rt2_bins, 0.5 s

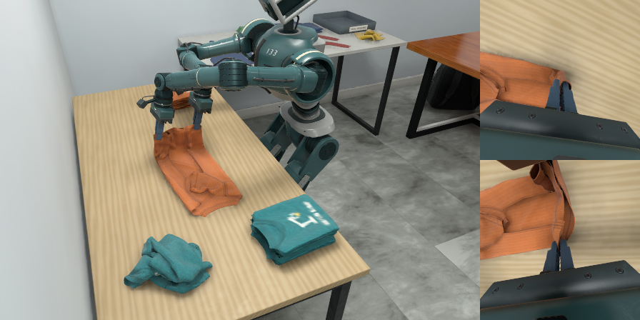R 413 25 890, 25 6 -97, 14 -99 -2, 5. L 565 47 890, 25 6 -97, 14 -99 -3, 4. Base. Camera 710 1276 1619, -29 -77 -57, -93 36 0

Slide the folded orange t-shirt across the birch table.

0 126 146 143 124 128 126 254 125 146 143 124 129 128 255 128 128 128
